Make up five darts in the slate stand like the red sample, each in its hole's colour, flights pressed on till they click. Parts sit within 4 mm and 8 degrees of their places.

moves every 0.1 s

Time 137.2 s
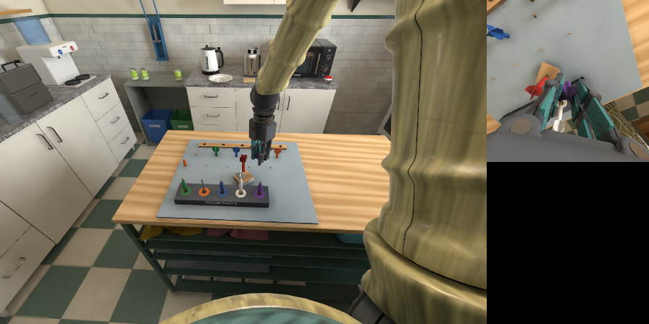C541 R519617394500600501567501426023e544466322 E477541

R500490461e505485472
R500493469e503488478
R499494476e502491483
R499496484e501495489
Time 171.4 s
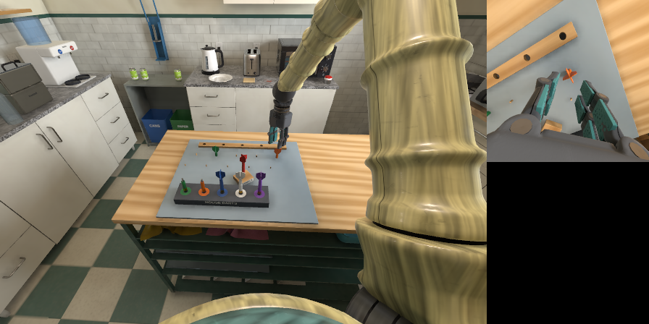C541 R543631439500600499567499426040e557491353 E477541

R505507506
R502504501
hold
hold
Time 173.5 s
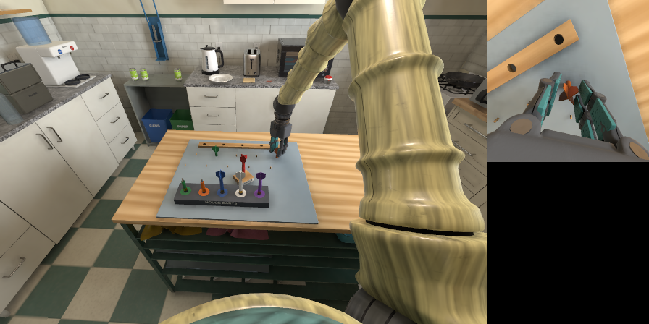C541 R545645441500600500567500425034e556499360 E477541

hold
hold
hold
hold
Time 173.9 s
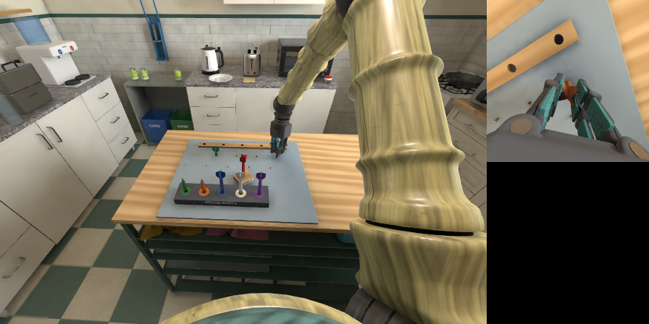C541 R545645441500600500567500425023e556499360 E477541

hold
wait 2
R500490500
R499480499e505488491
R495471496
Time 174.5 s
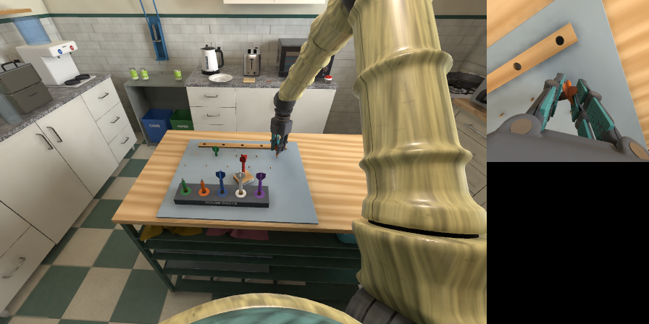C541 R545641440500600500567500425023e558497358 E477541

R490466492
R480462484
R469462477
R462465471
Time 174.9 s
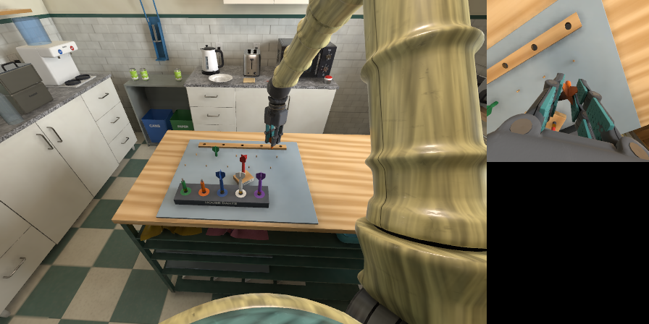C541 R534623432500600500567500425023e553486348 E477541

R459470469e480475471
R458475468e480478472
R457479467e477480472
R455481466e476482473
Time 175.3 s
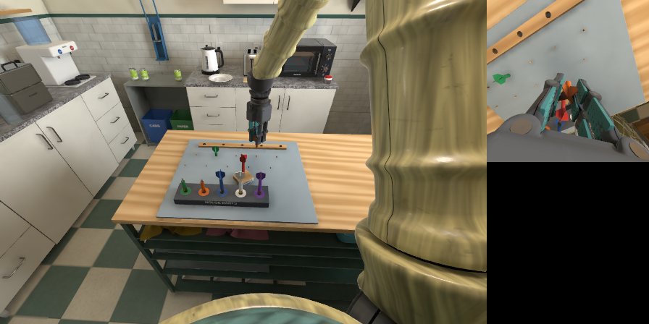C541 R515612418500600500567500425023e542475334 E477541

R454483465e476484473
R454485465e476485474
R454488465e476488475
R454490465e476490475
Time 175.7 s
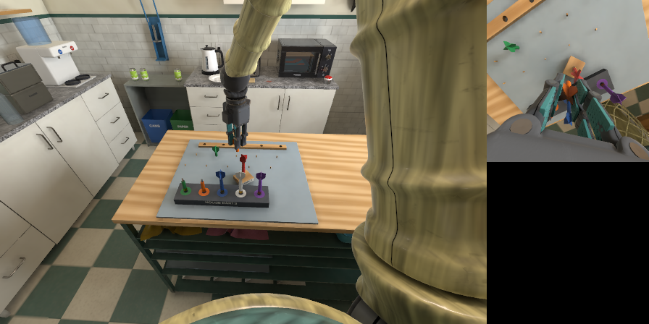C541 R495606402500600500567500425023e531468322 E477541

R453493464500499500500e475492476
R453496465e475494478
R455500466e474497481
R461505470499500501500e477500485
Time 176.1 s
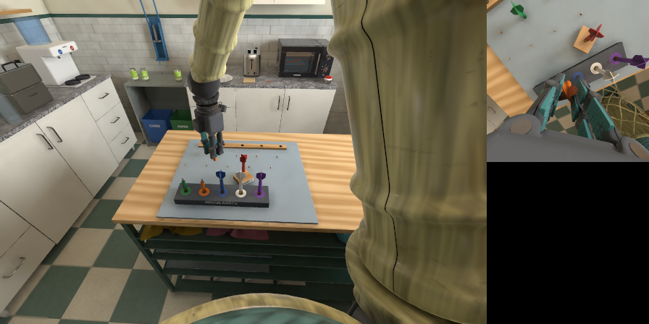C541 R475605387501600501567500426023e519465312 E477541

R467509474e480502490
R475513482
R483515488
R492513494
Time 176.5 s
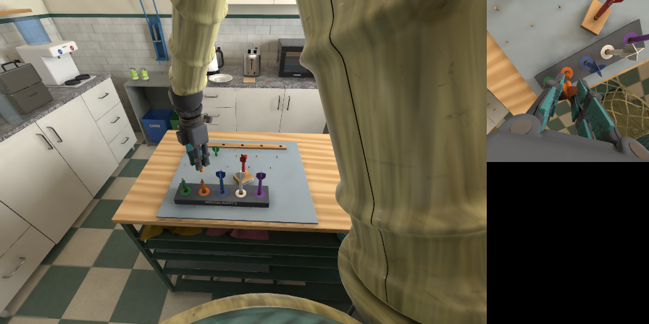C541 R465611380501600500567500426023e510467309 E477541

R497509498
R500504499
hold
R500500500
hold
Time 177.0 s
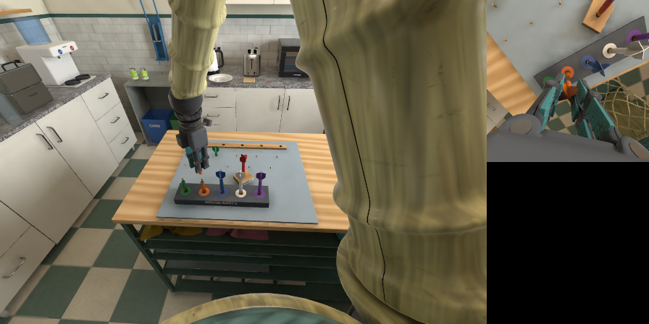C541 R465613380500600500567500426023e509468310 E477541

hold
hold
hold
R499508499
R499515498
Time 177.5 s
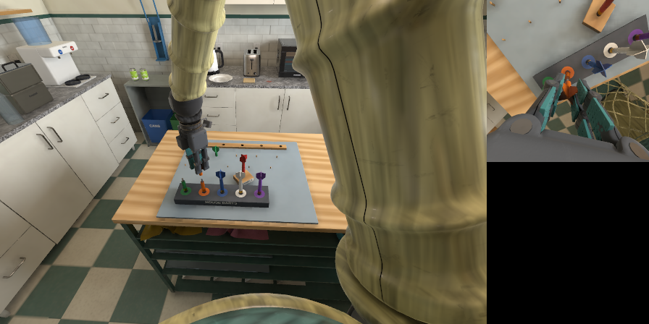C541 R465615379500600500567500426023e508468311 E477541

R499515499
R500511500
R500509499
R500508499
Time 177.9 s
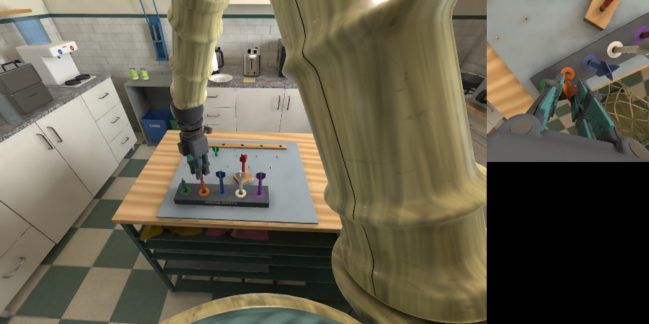C541 R465620379500600500567500426023e506471313 E477541

hold
hold
hold
R500504500
R500508500
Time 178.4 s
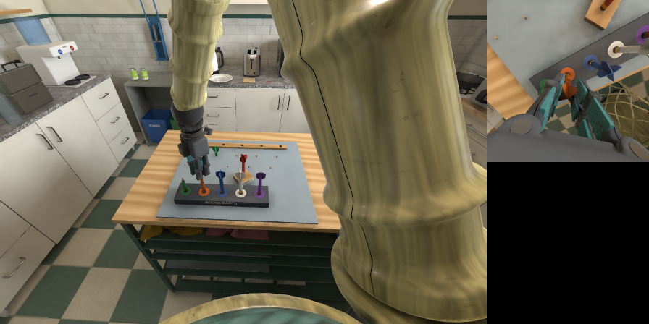C541 R465621379500600500567500426023e506471314 E477541

R500510500
R500508500
R500508500
R500508500
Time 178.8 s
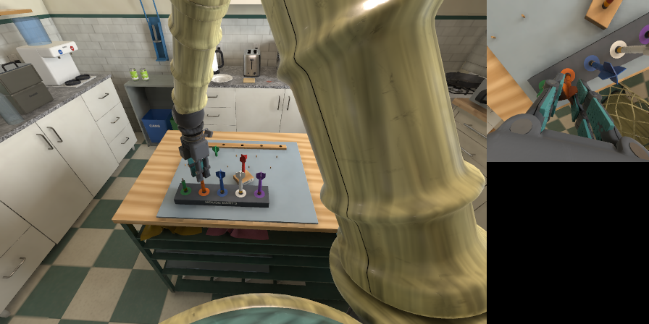C541 R465624379500600500567500426023e505473316 E477541

hold
R500505499
hold
hold
R500501500
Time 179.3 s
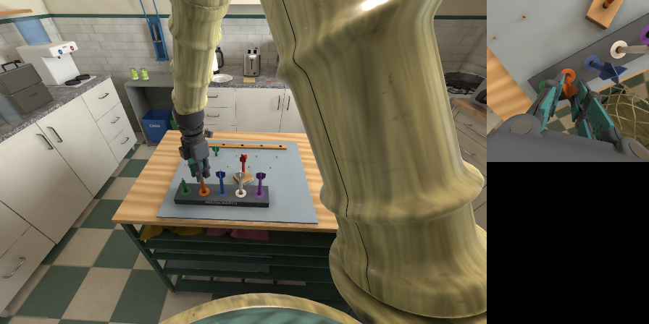C541 R465624379500600500567500426023e505473316 E477541

R500498500
R500496500
R500495500
hold
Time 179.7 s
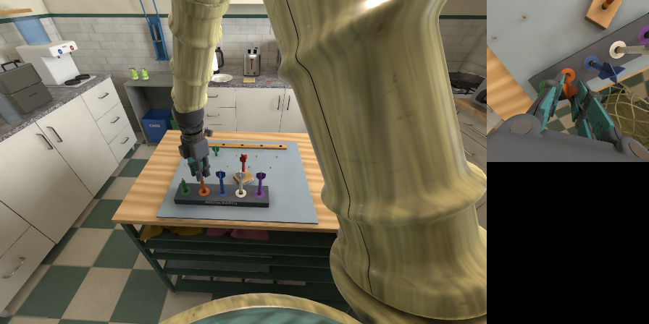C541 R465622379500600500567500426023e505472315 E477541

hold
hold
R500502499
R500504499500500500514
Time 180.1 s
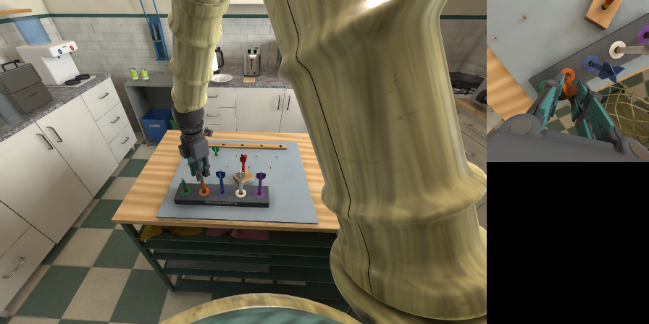C541 R465623379500600500567500426023e505472315 E477541

hold
R500502500
hold
hold
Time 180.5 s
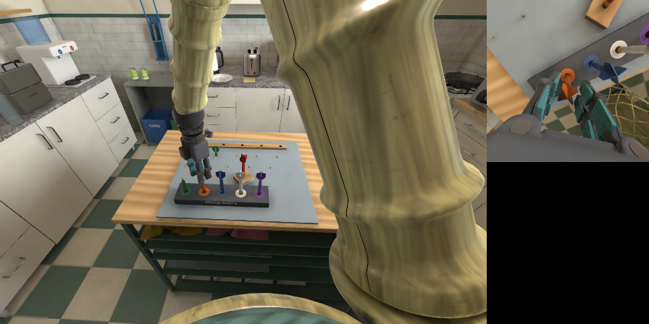C541 R465624379500600500567500426037e505473315 E477541

R499499500
hold
hold
hold
R500492500
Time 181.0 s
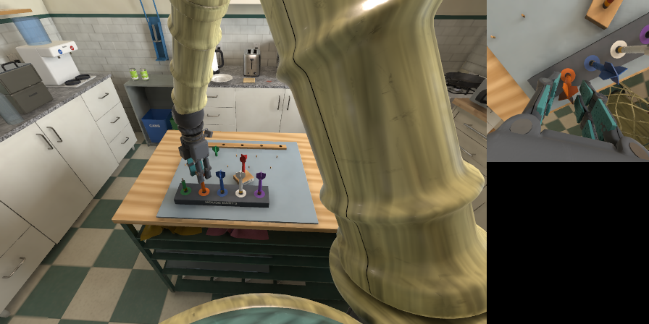C541 R465624379500600500567500426037e505473315 E477541

R500484500
R501476503e511490491
R501472508500500500503e513491492
R502473520e511495499
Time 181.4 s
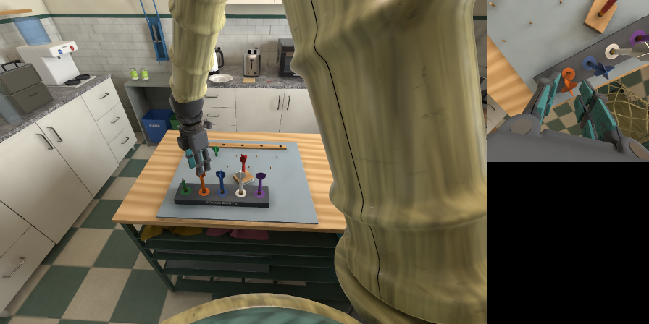C541 R465614381500600500567500426039e509469312 E477541

R502477533e509501509
R502486546e507509522
R504496553e504516531
R504504556e501522536
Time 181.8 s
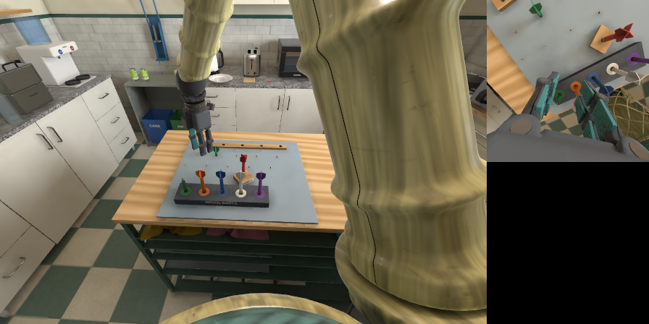C541 R466607400500600500567500426040e512472320 E477541

R504510556e499526538
R504517554e499529540
R504521553501501500500e498532539
R503526550e497534537
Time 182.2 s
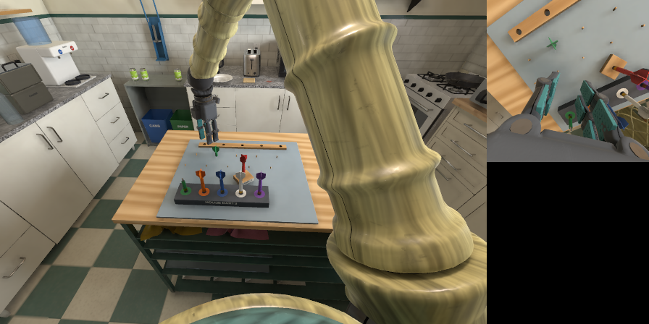C541 R468613424500600499567499426040e512485338 E477541

R503529545e497535535
R503529536e497532529
R502528528e497528524
R501526518e497523518
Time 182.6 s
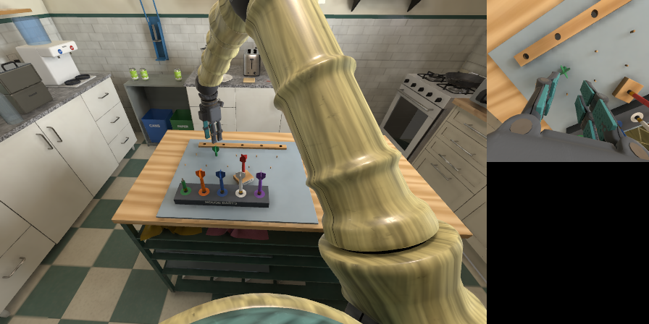C541 R469624439500600499567499425040e511500351 E477541

R500522510e497516512
R500516504e498510507
R500509501
R500504500
